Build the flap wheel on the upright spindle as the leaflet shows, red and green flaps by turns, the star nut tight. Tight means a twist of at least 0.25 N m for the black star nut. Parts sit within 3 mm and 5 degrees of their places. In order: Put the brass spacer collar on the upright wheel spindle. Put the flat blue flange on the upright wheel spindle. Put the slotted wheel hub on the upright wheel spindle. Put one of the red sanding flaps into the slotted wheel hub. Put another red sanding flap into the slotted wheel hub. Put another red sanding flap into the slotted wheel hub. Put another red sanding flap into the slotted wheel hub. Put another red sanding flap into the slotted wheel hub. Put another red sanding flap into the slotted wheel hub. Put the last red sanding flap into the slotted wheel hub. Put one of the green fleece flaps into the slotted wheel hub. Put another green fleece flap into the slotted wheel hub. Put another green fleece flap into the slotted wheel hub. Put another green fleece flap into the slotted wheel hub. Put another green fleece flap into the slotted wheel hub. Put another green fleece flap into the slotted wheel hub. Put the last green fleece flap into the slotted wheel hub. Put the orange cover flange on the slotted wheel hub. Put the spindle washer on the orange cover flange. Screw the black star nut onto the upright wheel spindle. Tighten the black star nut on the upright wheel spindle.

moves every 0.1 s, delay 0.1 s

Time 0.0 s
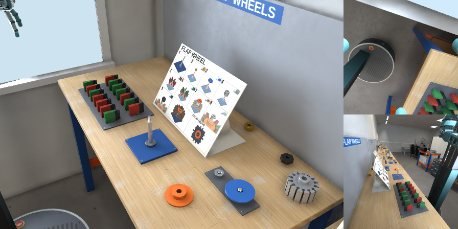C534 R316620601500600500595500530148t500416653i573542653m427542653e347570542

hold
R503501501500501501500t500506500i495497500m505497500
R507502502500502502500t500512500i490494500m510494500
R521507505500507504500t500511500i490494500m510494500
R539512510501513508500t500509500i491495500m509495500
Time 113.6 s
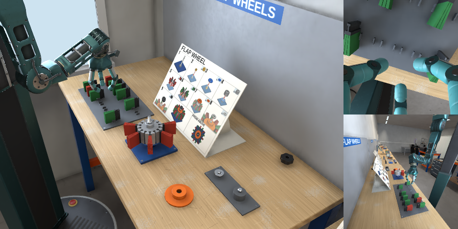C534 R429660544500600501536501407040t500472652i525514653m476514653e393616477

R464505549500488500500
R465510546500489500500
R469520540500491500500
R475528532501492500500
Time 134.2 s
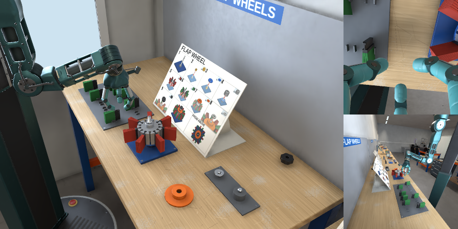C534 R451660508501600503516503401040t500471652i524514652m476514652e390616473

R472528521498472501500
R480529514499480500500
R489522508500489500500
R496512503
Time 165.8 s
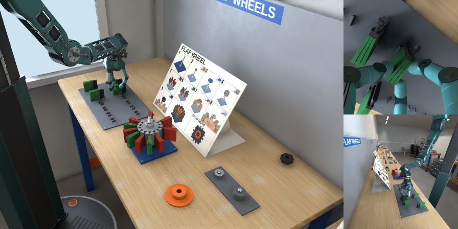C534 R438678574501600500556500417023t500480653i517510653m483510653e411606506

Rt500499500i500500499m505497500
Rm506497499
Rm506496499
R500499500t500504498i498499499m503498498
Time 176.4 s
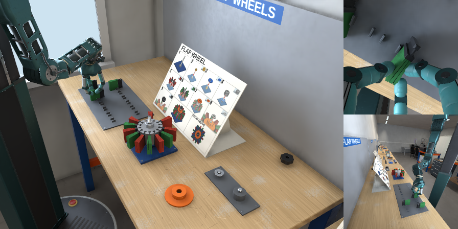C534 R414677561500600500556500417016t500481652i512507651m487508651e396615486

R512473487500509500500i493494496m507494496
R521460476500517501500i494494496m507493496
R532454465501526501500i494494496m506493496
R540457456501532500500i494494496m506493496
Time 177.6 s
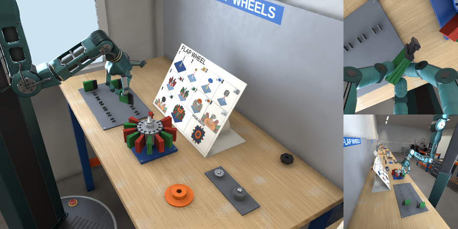C534 R457653515502600504444505417015t500481652i512507651m487508650e388616472

R538500459500530498500i497493497m504491497
R530500468499524498500i497492497m504491497
R518501480499515499500i497492497m504491496
R509501491499507499500i497492497m504491496
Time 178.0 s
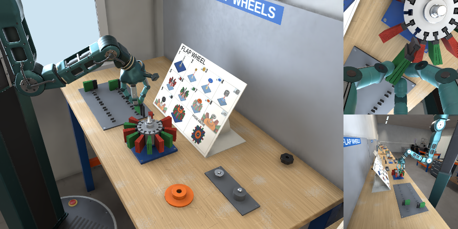C534 R471653500505600503417505445016t500481652i512507651m487508651e392616474

R503502497t500514494i498492498m503491497
Ri498492498m503491497
Ri498492498m503491497
Ri498492497m503491497
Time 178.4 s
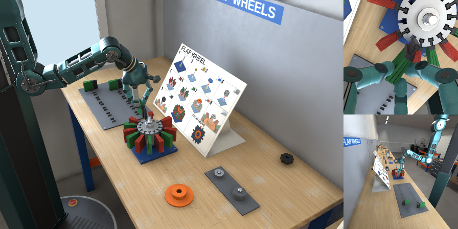C534 R472653498505600502415506448016t500481653i512507651m487508651e393616474

Rt500514493i498492497m503491497
Ri498492497m503491497
R500501500i498492498m503491497
R500502500i498492498m503491497
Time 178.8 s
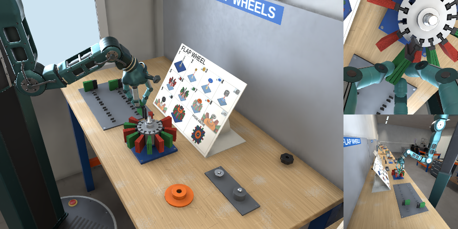C534 R472653498506600502415506448016t500481652i512507651m487508651e392616474

R501503500500501500500i498492498m503491497
R501503500i498492497m503491497
R501504500i498492497m503491497
R500504500i498492497m503491497
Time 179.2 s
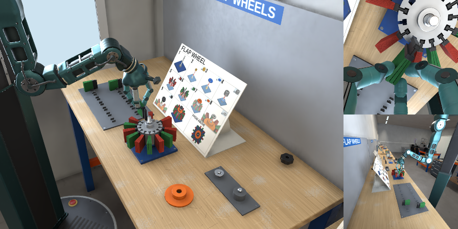C534 R473655498506600502414506448016t500481652i512507651m487508651e392616474

R500504500i498492498m503491497
R500504500i498492498m503491497
R500504500i498492498m503491497
Ri498492497m503491497
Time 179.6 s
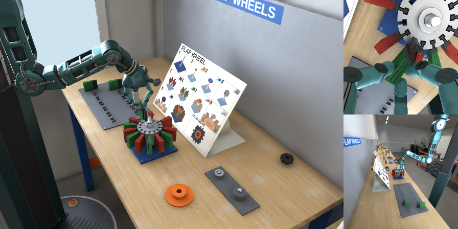C534 R473657498505600502415506448016t500481652i512507651m487508651e392616474

R500501500i498492497m503491497
Ri498492498m503491497
Ri498492498m503491497
Ri498492498m503491497
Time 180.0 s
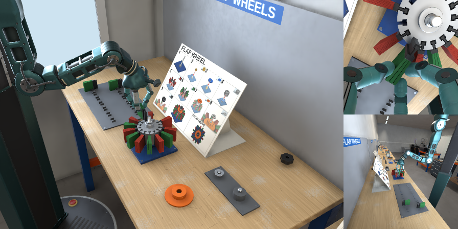C534 R473657498506600502415506448016t500481652i512507651m487508651e392616474

R500501500i498492497m503491497
R500504500500500501500i498492497m503491497
R499507500500499501500i498492497m503491497
R499510499500498500500i498492498m503491497
R495512496500492500500i498492498m503491497
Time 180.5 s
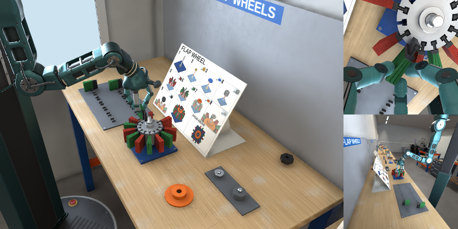C534 R473659498505600502415505448016t500481652i512507651m487508651e392616474

R491512493500483500500i498492498m503491497
R486510487500474500500i498492498m503491497
R483507482500467500500i498492498m503491497
R485503479500464500500i498492498m503491497
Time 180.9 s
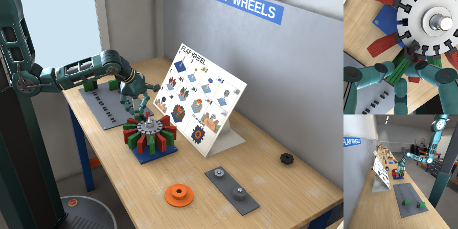C534 R469663496504600503428505430016t500481652i512507651m487508651e389616473

R488500477500463500500i498492497m503491497
R492500477500464500500i498492497m503491497
R495500479499468500500i498492498m503491497
R498501485499478501500i498492498m503491497
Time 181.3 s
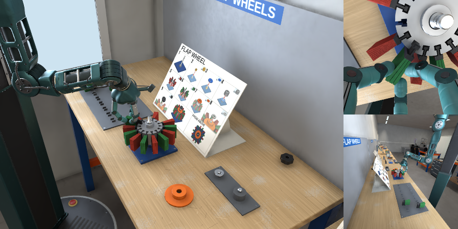C534 R464664487503600505473506404016t500481652i512507651m487508651e392616473

R499502491500488501500i499492498m503491497
R499506497500497501500i498492497m503491497
R500508501499502500500i498492498m503491497
R500507502499503500500i499492498m503491497
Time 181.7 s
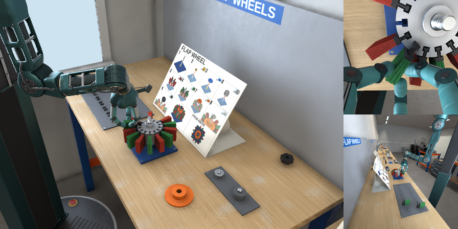C534 R463665482501600506494506400016t500481652i512507651m487508651e397616472

Ri498492498m503491497
Ri498492497m503491497
Ri498492497m503491497
Rt500511495i498495498m503494498
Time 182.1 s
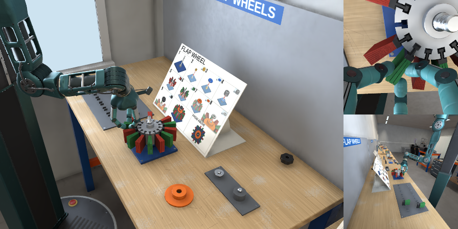C534 R463667483501600505491505401016t500481652i512507651m487508651e396616472

Rt500504498i500498499m501498499
R500500501t500499500i501500500m499500500
R500500502t500499500i501501500m499501500
R500499502t500499500i502501501m498501500
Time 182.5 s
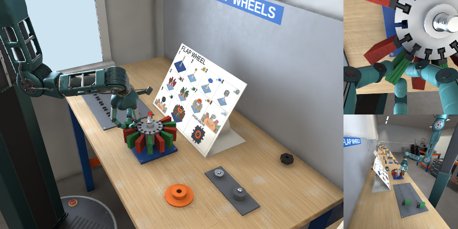C534 R463667483502600505491505401018t500479653i513507651m486508651e396616472

R500494502t500499499i503502500m497501500
R500488503t500495499i507504500m494503500
R498483511500498500500t500492500i511507501m492504501
R494481521500496500500t500494500i512507501m493504501
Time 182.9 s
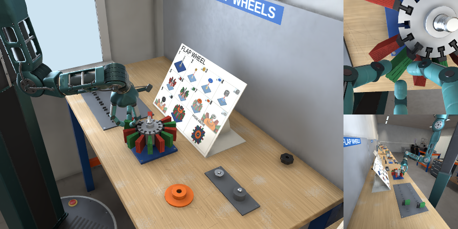C534 R463664484502600505491505401028t500475652i518510651m482510651e396616472

R489487536500493501500i509505501m495503501
R486495548499490501500i503502500
R483500557499489500500t500501500i498499500
R482500560500488500500
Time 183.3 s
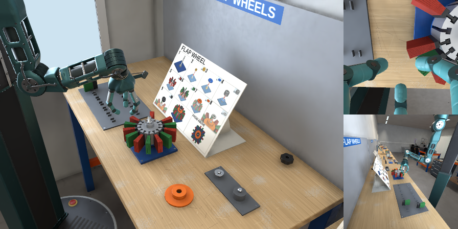C534 R458659500500600503502503400043t500471652i528516652m476514652e394616473

R482500560500488500500
R483500560500488500500
R483500561500489500500
R482500561501489501500
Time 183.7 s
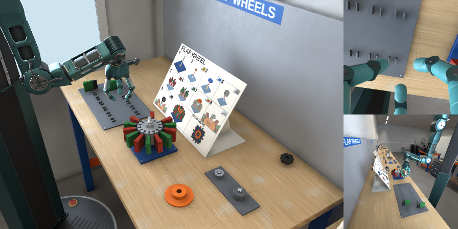C534 R450659525500600502519502402040t500472652i525514652m476514652e396616476

R482500561501488501500
R483500562501488500500
R483500562500488500500
R482500561500488500500
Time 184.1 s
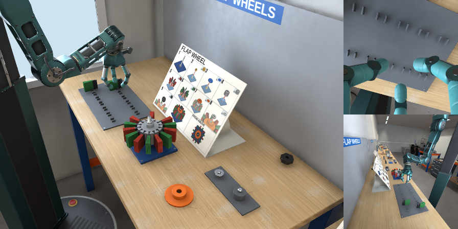C534 R442659550500600501535501406040t500472652i525514652m476514652e402614485

R483505561500489500500
R483512559500489500500
R485523553501490500500
R488530544501491500500
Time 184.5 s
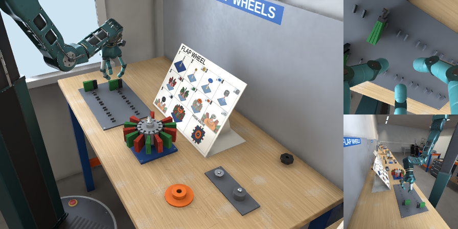C534 R434663575500600499550500413040t500472652i525514652m476514652e408609502

R493527528
R497518514501497500500
R499510504
hold
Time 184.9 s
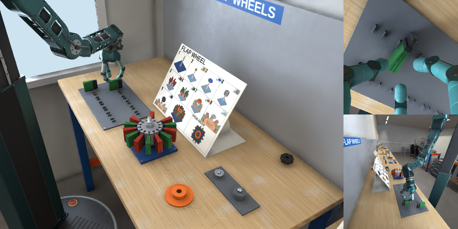C534 R431673585499600499556500417040t500472652i525514652m476514652e411603513

R501500500
hold
R501501501t500502500i498499500m501499500
R501505501t500505500i496498500m503498500
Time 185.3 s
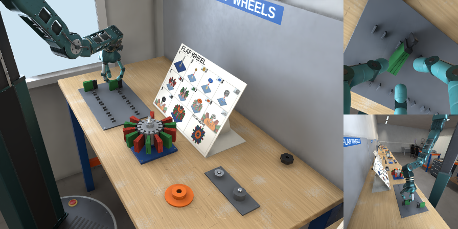C534 R431673585500600500556500417040t500472652i525514652m476514652e411603513

R501509500500500499500
R500510500t500505500i496498500m503498500
R500509500t500505500i496498500m503498500
R500506500t500504500i496498500m503498500
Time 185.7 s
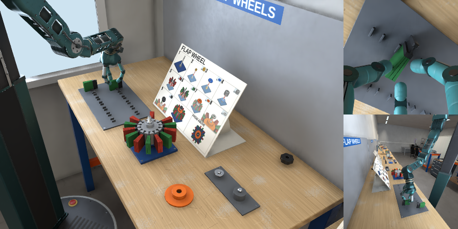C534 R431676585500600500556500417030t500478652i521512652m479512652e411602514

R500503500t500505500i496498500m503498500
R500501500t500505500i496498500m503498500
Rt500499500i500500501m501499500
Rt500503498i495497498m505497498
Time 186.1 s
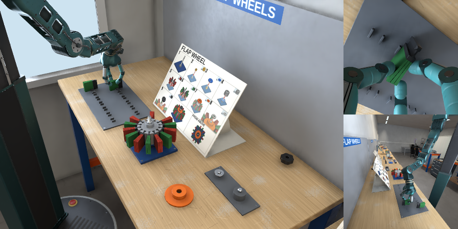C534 R431677585500600500556500417023t500482653i517510653m482511652e411602515

Rt500508496i490494495m509495496
Rt500512494i487492492m513493493
Ri490494494m511494494
R500498500t500513495i492495496m509495496
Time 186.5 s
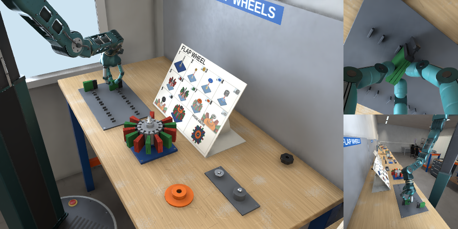C534 R431678585500600500556500417016t500482652i513507650m486508650e411602515

R500496499t500512495i493496497
R501492498500501500500i493495497m507495497
R502487495500503500500i493495497m507495496
R507474485501508500500i493495496m507494495
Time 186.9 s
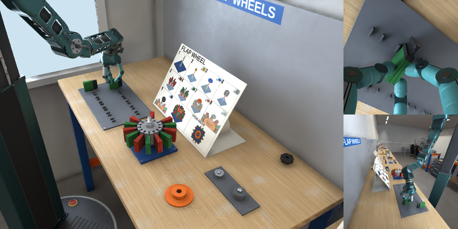C534 R432675585500600500555500417016t500482652i513507651m486508651e411602514

R513462473501515500500i494495496m507494496
R519455458500523500500i494494496m506494496
R523457448500528501500t500513494i494494496m506494496
R526468442501531501500i495494497m506494497
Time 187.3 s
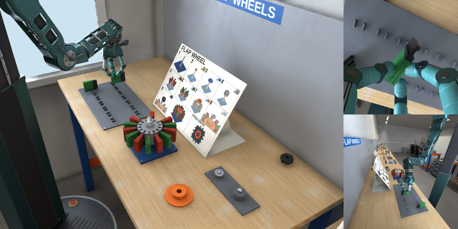C534 R438660572501600501533501406016t500482652i512507651m487508650e408609502

R527482441500533500500i495494497m505493497
R527493441500533500500i495494497m505493497
R527498442500533500500i495494496m505493496
R527500441500533500500i495493496m505493496
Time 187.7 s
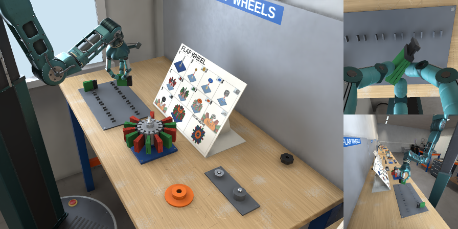C534 R449653548501600503488504401016t500482652i513507651m486508650e402614486

R527501441500533499500i496493497m505492497
R527501441500533499500i496493497m505492497
R527500442500533499500i496493497m504492497
R528500442500532499500i496493497m504492496
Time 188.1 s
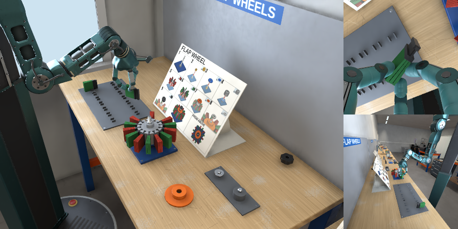C534 R461653524502600504444505417016t500482652i513507650m487508651e396616477

R527501444499531498500i497493497m504492496
R523501452499527499500t500514494i497493498m504492497
R517501463499521499500i497493498m504492497
R511501478499512499500i497493497m504492497
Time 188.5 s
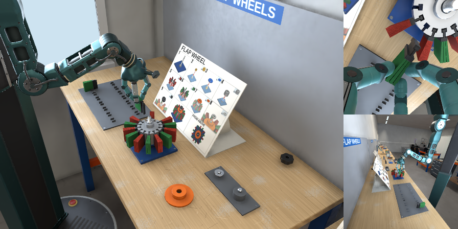C534 R471653503505600503416506446016t500482652i513507651m486508650e393616474

R505502490499505499500t500514493i497493497m504492497
R502502497i497492497m504492497
Ri497493498m503492497
R500501500i498493498m503491497
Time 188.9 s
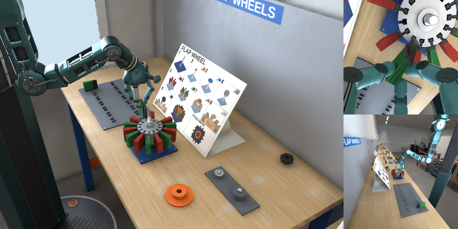C534 R473653499506600502412506453016t500482652i513507651m486508650e393616474

Ri498492498m503491497
Ri498492497m503491497
Ri498492497m503491497
Ri498492498m503491497
R500501500500500501500i498493498m503491497
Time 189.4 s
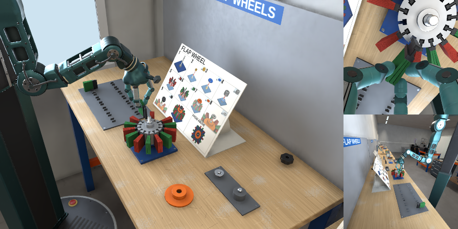C534 R473654499506600502412506453016t500482652i513507651m486508650e393616474

R501502500499500502500i498493498m503491497
R501503500i498492498m503491497
R501504500i498492498m503491497
R500504500i498492498m503491497
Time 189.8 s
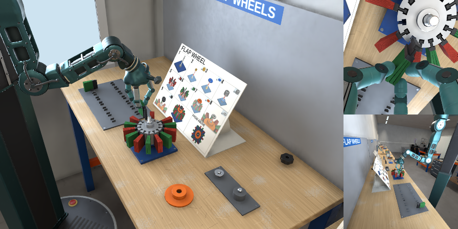C534 R474654499504600501412504453016t500482652i513508651m486508650e394616474

R500504500i498492498m503491498
R499504500i498492497m503491497
R499504500i498492497m503491497
Ri498492498m503491497
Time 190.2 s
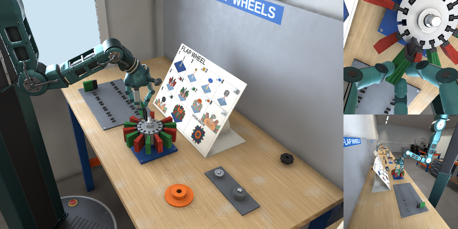C534 R474656499504600501412504453016t500482652i513508651m486508651e394616474

R500501500i498493498m503491497
Ri498493498m503491497
Ri498492498m503491497
Ri498492498m503491497
R501502500i498492498m503491497
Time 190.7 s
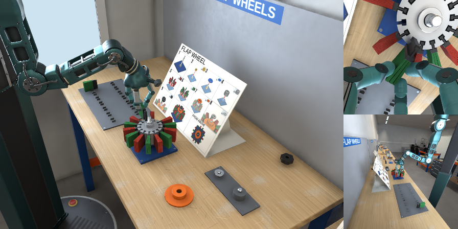C534 R473657499504600501412504453016t500482652i513508651m486508651e393616474

R501505500i498492498m503491497
R500508499i498492498m503491497
R499510499501499500500i498492498m503491497
R497512498501494500500i498492497m503491497
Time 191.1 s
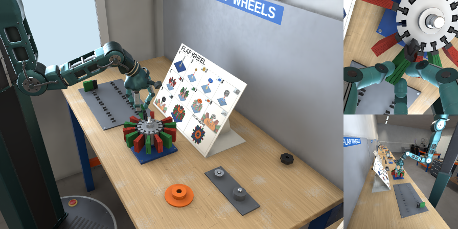C534 R474659499504600501412504452016t500482652i513508651m486508651e393616474

R493512495500488500500i498492497m503491497
R488509491500480500500i498492498m503491497
R485506487500473500500i499493498m503491497
R485503484500468500500i498493498m503491497
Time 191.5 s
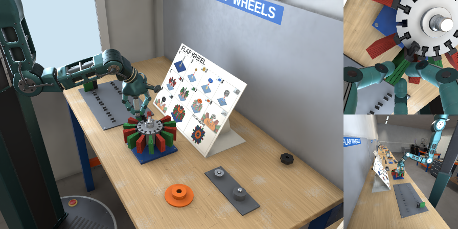C534 R470663496504600502424504435016t500482652i513507651m486508651e391616473

R486501481500467500500i498493498m503491497
R488501480500467500500i498493498m503491497
R491500479500467500500i498493498m503491497
R494500480500470500500i498493498m503491497
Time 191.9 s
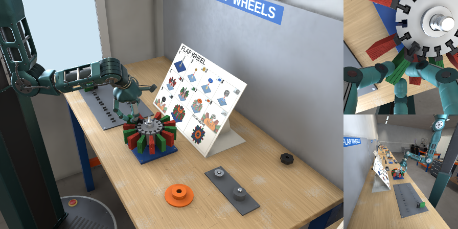C534 R465664489503600504462505407016t500482652i513507651m486508651e391616473

R497500482499475501500i498493498m503491497
R499501488499483501500i498493498m503491497
R500502494499492501500i498493498m503491497
R500506499500499500500i498493498m503491497
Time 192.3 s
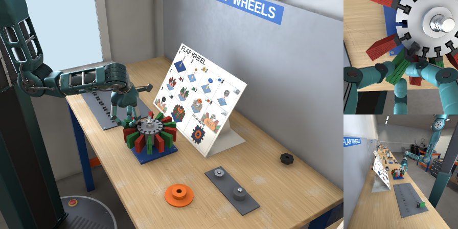C534 R464664483501600505493505400016t500482652i513507651m486508651e397616472

R500508501500503500500i498493498m503491497
R500506501i498493498m503491497
Ri498492498m503491497
Ri498492498m503491497
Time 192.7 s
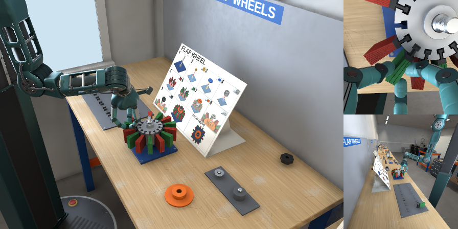C534 R464667483501600504491505400016t500482652i513507651m486508651e396616472

Ri498492498m503491497
Rt500511495i498495498m503495498
R500500501t500504498i500498499m501498499
R500500502t500499500i501500500m499500500
R500500502t500499500i501501500m499501500
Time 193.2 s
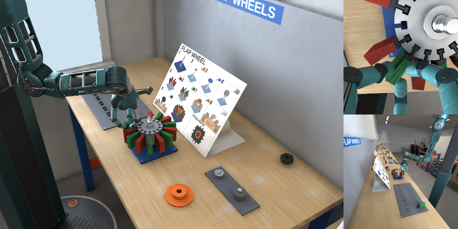C534 R464667483501600504491505400017t500481653i513508651m486508651e396616472

R500500502t500499500i502501500m498501500
R500496502t500499499i503502500m497501500
R500492501t500495499i507504500m494503500
R500489501t500491499i510506501m492504501
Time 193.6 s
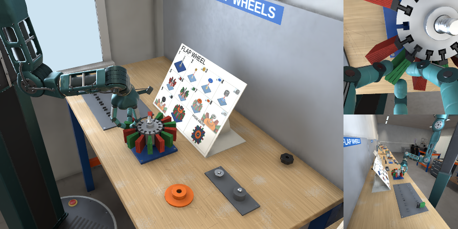C534 R464666484501600504491504401022t500479653i515509651m484509651e396616472

R499489503t500494500i510506501
R495493512500498500500i505503501m496503501
R490498522499495500500
R484500536499493501500
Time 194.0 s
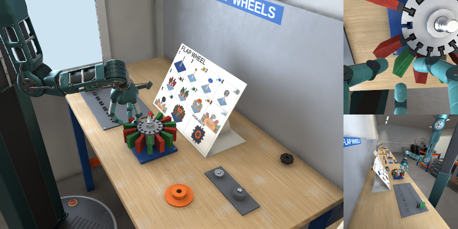C534 R463662486501600504492505400040t500471652i525515652m477513652e396616472

R478500547500491501500
R474500553500491500500
R472500555500490500500i499500500
R471500556500490500500
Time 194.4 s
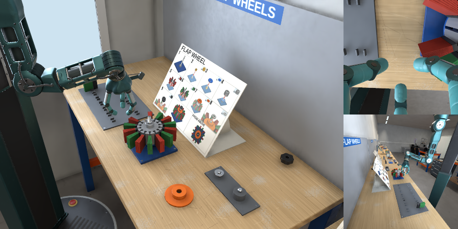C534 R454662503500600503504503400040t500471652i525515652m476514652e390616473

R469500556500490500500
R468500556500490500500
R467500556501490500500
R466500555501489501500
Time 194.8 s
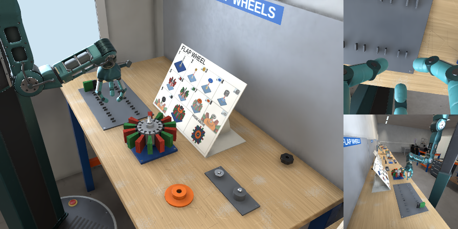C534 R441662526500600501518501402040t500471652i525514652m476514652e389616473

R466500554501489501500
R466499553500490500500
R465500552500490500500
R465500550501490501500
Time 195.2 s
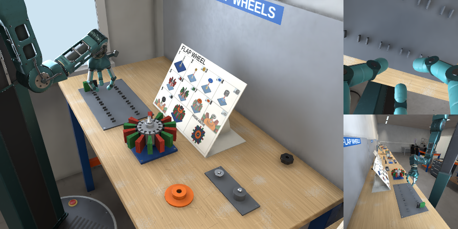C534 R427662548500600500533500406040t500471652i525514652m476514652e394616479

R466500549501490501500
R466502548500490500500
R467507546500490500500
R471516540500491501500
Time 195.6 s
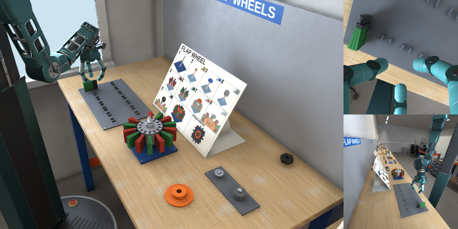C534 R412663568501600500546499411040t500471652i525514652m476514652e396614492

R477524532501493501500
R486523520501496500500
R494517509501498500500
R499509503
